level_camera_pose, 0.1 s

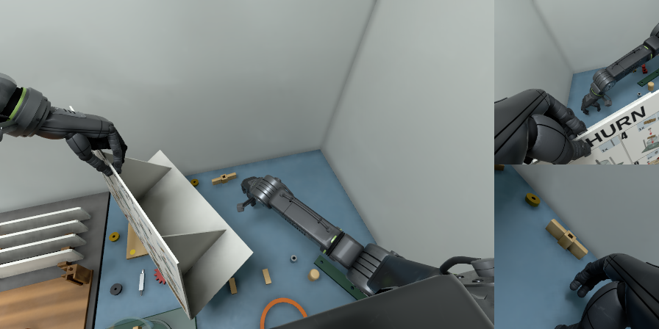R 9 699 406, 0 100 1, -37 -1 93, 42, tips 13 12 104, 20 67 105, 5 67 105, -8 34 55, -18 33 50. L -227 311 238, 11 96 -25, -72 -9 -69, 0, tips 12 -33 105, 20 -44 105, 5 -44 104, -8 -36 47, -18 -35 42. Base. Camera 739, 0 79 62, 100 0 0
R502675352500600501463499593042t500500500i500500500m500500500r500500500l500500500 L443578309511596475428491431000t500500500i500500500m500500500r500500500l500500500 B500500500

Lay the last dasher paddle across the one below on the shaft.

R491672363498600506463493593038t500503500i500498500m500498500r500499500 Lt503487495i498507497m500506497r500501501
